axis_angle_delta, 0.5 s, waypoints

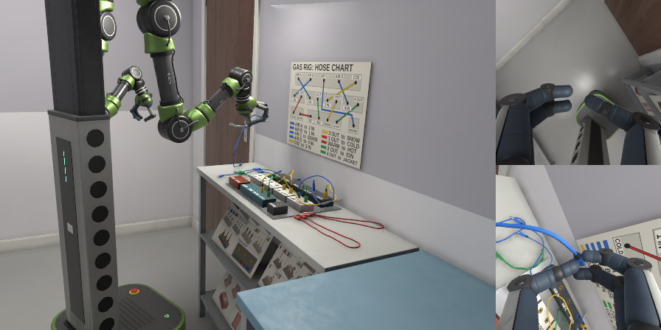R 567 -295 1118, 80 -19 -57, 43 -48 76, 0, tips 0 -7 128, 12 13 132, -12 -1 127. L 358 341 1059, 11 31 -94, 48 -85 -23, 16, tips 0 17 130, 12 -16 131, -12 -16 131. Base. Camera -721 -1387 1334, 72 65 -24, 68 -73 3

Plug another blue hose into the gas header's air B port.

right position: -3.9 -8.4 -2.5; rotation: 0.79 0.07 -0.60 32.5; thumb: 0.0 0.5 -0.1; index: 0.0 -1.5 -1.0; middle: 0.0 0.1 0.0
left position: 0.0 0.0 0.0; gripper: 1.5; thumb: 0.0 0.0 0.0; index: 0.0 -0.1 0.0; middle: 0.0 0.0 0.0
base: 0.0 0.0 0.0
